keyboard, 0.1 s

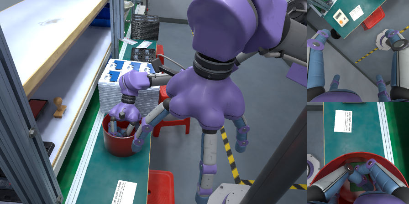R -85 716 602, -12 84 -53, -65 33 68, 16, tips 0 37 115, -22 0 133, 0 72 179, -65 0 179. L 103 342 293, 0 100 0, -5 0 100, 195, tips 0 110 179, 110 0 179, 0 -110 179, -110 0 179. Camera 778, 5 62 78, 100 -8 0

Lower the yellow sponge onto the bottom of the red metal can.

R> r12 z2 index 1 0 -2
